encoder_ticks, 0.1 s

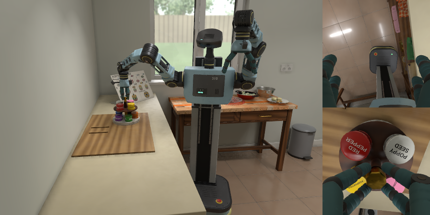R joints 134 19 79 118 54 68 -159, 65 -577 186, 0 1 -100, -90 -43 0, 14, tips 18 -15 131, 19 16 131, -19 15 131, -19 -15 131. L joints 145 2 -139 41 -25 111 -64, 498 114 454, 0 0 -100, 0 -100 0, 112, tips 19 66 131, 19 -66 131, -19 -66 131, -19 66 131. Torso joints 642. Base. Camera 1590 -65 605, -94 -16 -30, -16 99 0
3573,2268,2945,3386,2663,2820,237,14,18,-15,131,19,16,131,-19,15,131,-19,-15,131,3702,2067,472,2512,1763,3308,1320,112,19,66,131,19,-66,131,-19,-66,131,-19,66,131,642,0,0,2048

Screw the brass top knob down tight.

3551,2274,2943,3385,2682,2834,310,6,18,-10,131,19,10,131,-19,10,131,-19,-10,131,3702,2067,472,2513,1763,3307,1320,112,19,66,131,19,-66,131,-19,-66,131,-19,66,131,642,0,0,2048
